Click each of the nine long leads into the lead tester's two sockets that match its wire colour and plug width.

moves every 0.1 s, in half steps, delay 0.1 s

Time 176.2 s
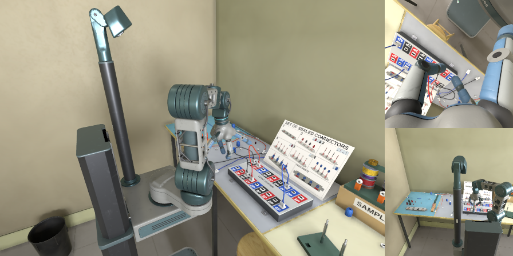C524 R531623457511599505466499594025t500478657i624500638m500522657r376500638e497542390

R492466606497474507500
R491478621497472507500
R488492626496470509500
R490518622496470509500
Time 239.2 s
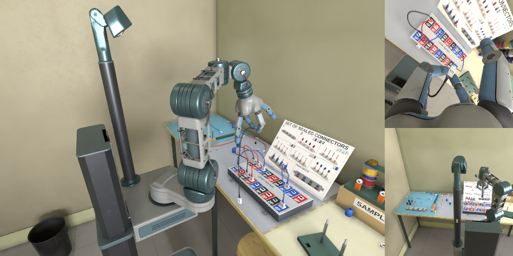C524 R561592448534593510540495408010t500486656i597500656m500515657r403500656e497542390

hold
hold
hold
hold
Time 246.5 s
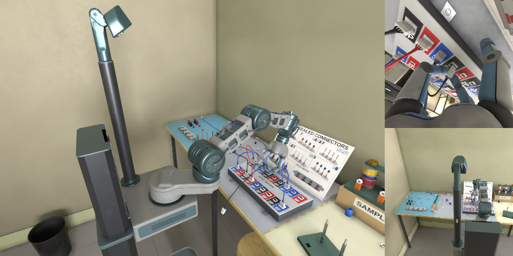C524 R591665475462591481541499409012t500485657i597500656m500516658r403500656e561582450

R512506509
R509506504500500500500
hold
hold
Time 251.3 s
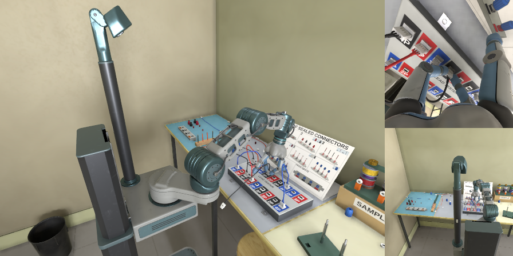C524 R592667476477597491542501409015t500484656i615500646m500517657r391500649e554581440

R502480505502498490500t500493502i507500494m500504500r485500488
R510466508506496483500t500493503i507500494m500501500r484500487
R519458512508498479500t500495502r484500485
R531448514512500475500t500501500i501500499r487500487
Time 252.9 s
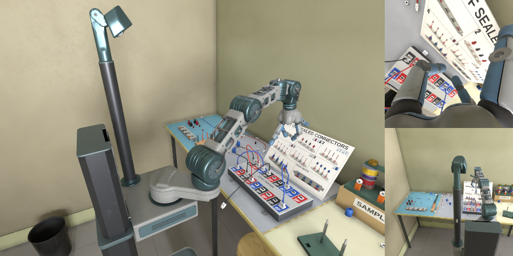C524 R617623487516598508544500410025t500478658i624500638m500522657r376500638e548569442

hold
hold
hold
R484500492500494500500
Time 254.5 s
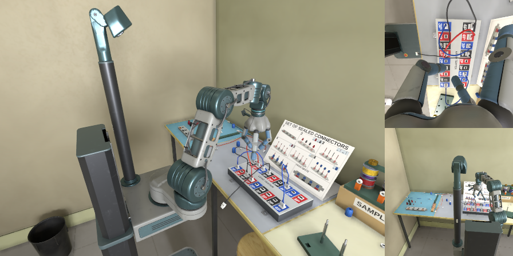C524 R563622461502600503598499481025t500478658i624500638m500522657r376500638e510549407

R408498454485412501500
R408498454485412494500
R406500456487412489500
R402500454488414476500
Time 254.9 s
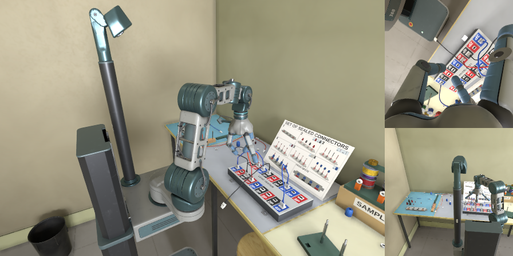C524 R543622452506600495590497544025t500478658i624500638m500522657r376500638e496543396

R404502453489414468500e485494392
R418516456486414482500e532508405
R441542463480416503500e538512446
R467580479480424507500e508504490
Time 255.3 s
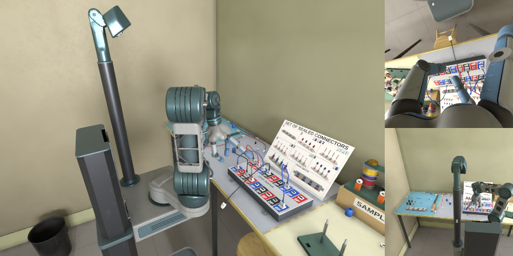C524 R525625442524597497546491588025t500478658i624500638m500522657r376500638e497544378

R488610491488434504500e501496520
R509626499494446500500e490490554
R519630505499454497500e476490585
R519620505501462496500e478502597
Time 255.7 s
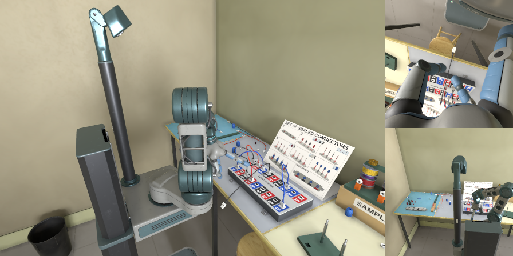C524 R524648441524597499502501600025t500478658i624500638m500522657r376500638e494542389

R518606505501466496500e495514592
R518588505503470497500e505522577
R514570503503476497500e507524560
R509546504503484497500e507522539
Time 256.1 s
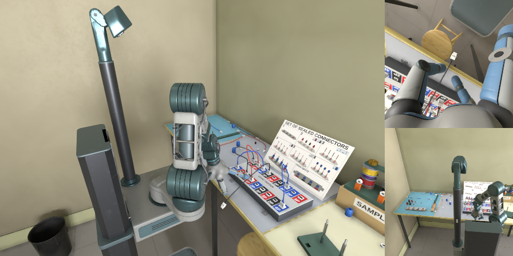C524 R527669442526596505478501598025t500478658i624500638m500522657r376500638e495546406

R507528503503492497500e506516524
R506514502503496499500e503508510
hold
R500500500500500500500
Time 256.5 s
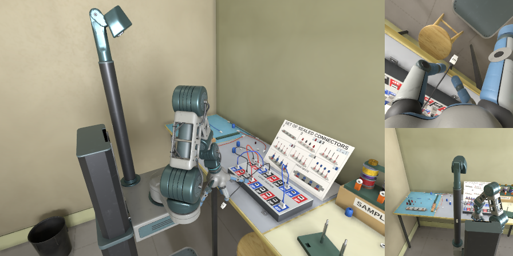C524 R529675442527596508472500596025t500478658i624500638m500522657r376500638e495548409

hold
hold
R500508500
R500518500
R500528500499502502500
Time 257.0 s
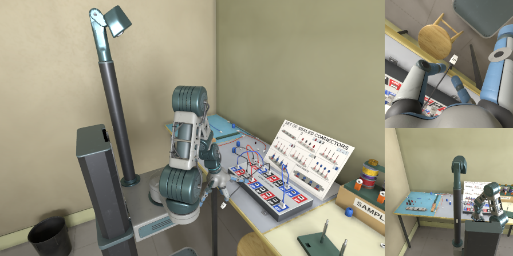C524 R529676442527596508472500596025t500478658i624500638m500522657r376500638e496549411

R500532500
R500534500501502503500
R500532500501502503500
R500530500499502502500
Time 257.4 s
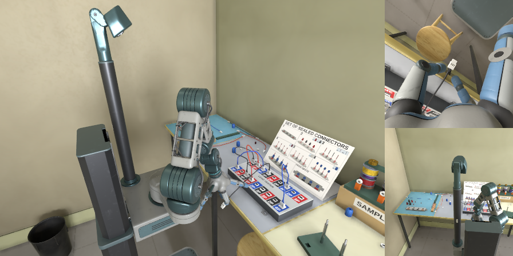C524 R529683442526596508474499596025t500478658i624500638m500522657r376500638e500553417

R500526500
R500518500
R500510500
R500506500
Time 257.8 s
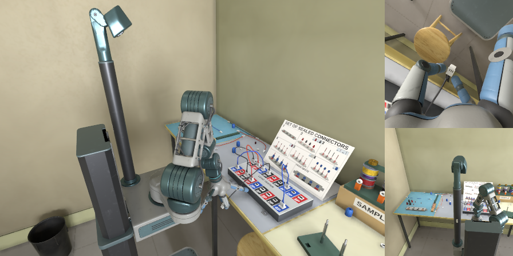C524 R529687442525597507474500597025t500478658i624500638m500522657r376500638e501556421

hold
hold
Rt500505500m500495500
hold
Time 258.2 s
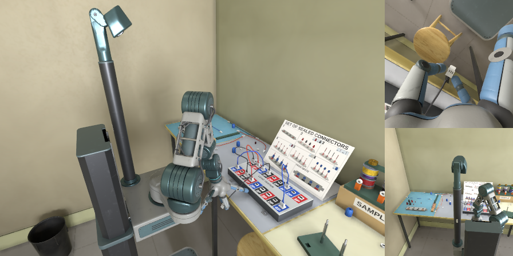C524 R529688442525597507474500597023t500479658i624500638m500521657r376500638e501556422

Rt500505500m500495500
Rt500506500m500495500
Rt500502499m500498499
Rt500504497i498500502m500493496r501500501
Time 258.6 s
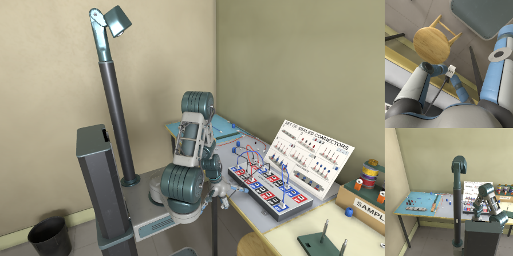C524 R529688442525597507474500597015t500484658i624500638m500518658r376500638e501556422

Rt500506496i494500505m500488493r505500504
Rt500507496i493500506m500487493r507500506
Ri493500506m500488494r507500506
Ri493500505r507500505
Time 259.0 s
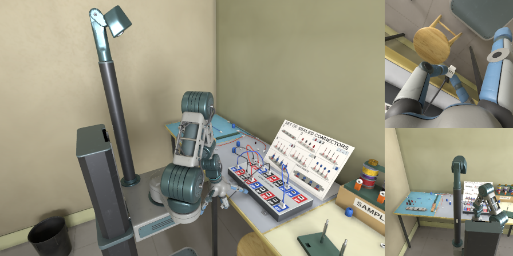C524 R529688442525597507474500597013t500485657i618500644m500516657r382500643e501556422

Ri493500505r507500505
Ri493500505r507500505
Ri493500505r507500505
Ri493500505r507500505
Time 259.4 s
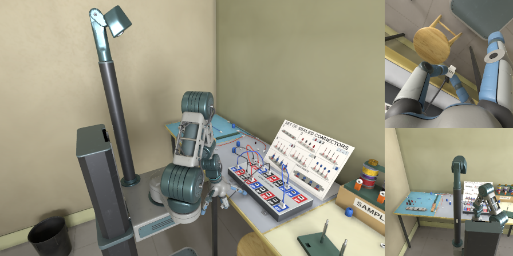C524 R529688442525597507474500597013t500485657i609500650m500516657r390500649e501556422

R500492500t500506497m500490495r507500504
R500482500t500505498i499500501m500491496
R500466500t500504498i503500498m500492496
R500448500i505500497r503500502
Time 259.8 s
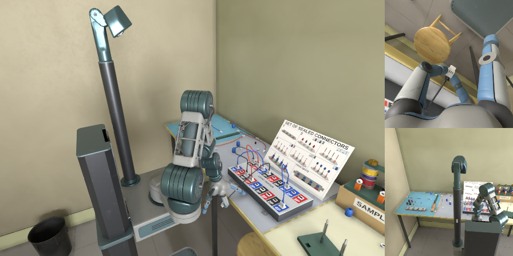C524 R529684442525597507474500597013t500484657i606500652m500516657r397500653e500553418

R503428499m500493497r503500502
R510412497501498498500i503500498r502500501
R530414494502494494500t500504499i502500498r499500499e462472415
R559430486502490488500i502500498e468486432
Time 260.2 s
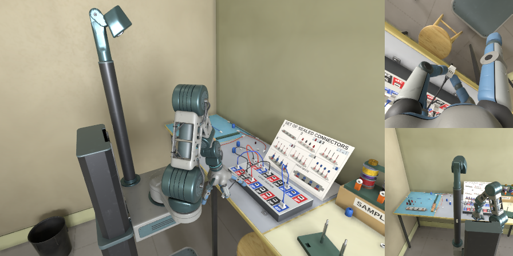C524 R531667442527596509472499596014t500484657i610500649m500517657r399500654e494545402

R582450482505486482500i501500499e487494456
R595468481505484481500t500504498i496500502
R600484489505486482500i495500503r499500499
R600496502505490487500
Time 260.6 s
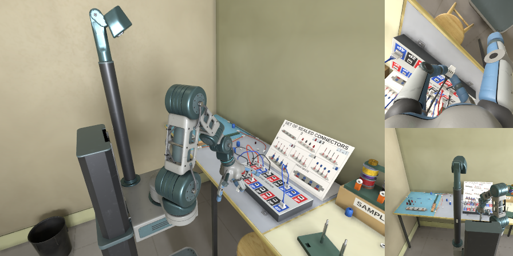C524 R550659438537592515462500592014t500484657i608500650m500517657r397500653e494545396

R598508518504494491500i496500502
R592518528503498493500
R577518534502500494500
R561514530503500493500
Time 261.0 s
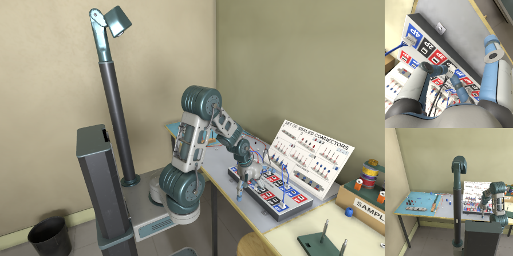C524 R570662443541589518459500591014t500484657i604500652m500517657r397500653e507548403

R545510523503500493500
R528506515502500494500
R516502508
hold
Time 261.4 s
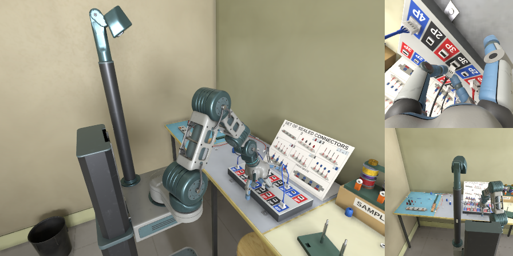C524 R577663447544588519459501591014t500484657i604500652m500517657r397500653e512551406

hold
hold
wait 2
R498502499504506500500
R498504499506512500500e494506500
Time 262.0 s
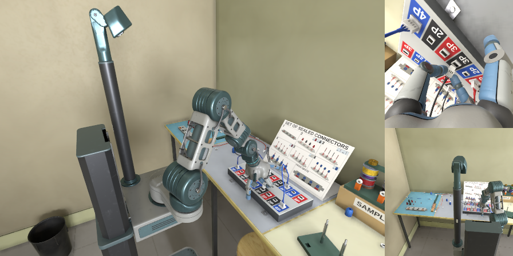C524 R577663447545587520461500592014t500484657i604500652m500517657r397500653e512551406

R498506499506516502500
R496504499506518502500
R497504501506516502500
R497504501506512502500
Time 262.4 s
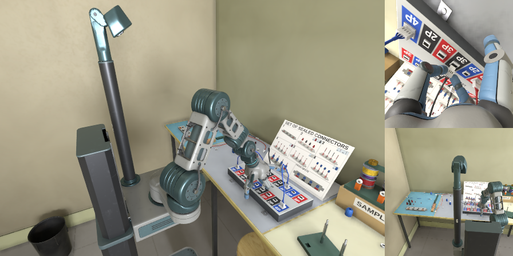C524 R576664447546587518472495596014t500484657i604500652m500517657r397500653e511552407

R498508499
R501510498
R496506499497500501500
R493502497
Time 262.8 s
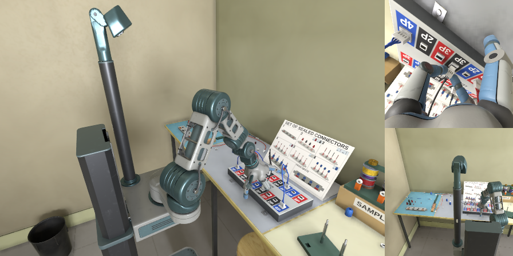C524 R576666446546587518475494597013t500484657i604500652m500516657r397500653e512552408

R490502498495500502500
R489500496495500502500
R489500496494500504500
R491500496
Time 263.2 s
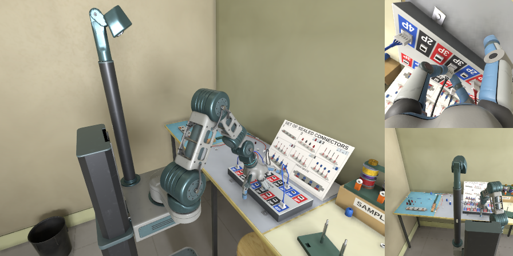C524 R574665446544588515475496597013t500484657i604500652m500516657r397500653e511551408

R494500498497500501500
hold
hold
hold
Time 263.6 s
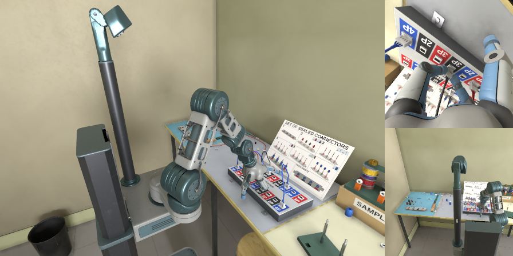C524 R573665445544589514475497597013t500484657i604500652m500516657r397500653e511551408

hold
R501502498500492500500t500509495i502500499m500486492r497500498
R501504496500486500500t500517490m500475484r497500499
R501508496500488500500t500522487i499500501m500468478r501500501
R503512497t500521487i496500502r504500503
